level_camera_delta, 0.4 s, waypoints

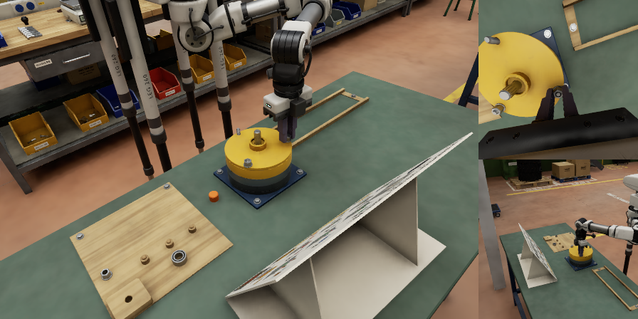R 83 479 674, 0 100 1, 83 0 56, 16. Base. Camera 591, -5 63 78, 100 8 0

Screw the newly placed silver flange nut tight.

R500502500499611501491 B500500500
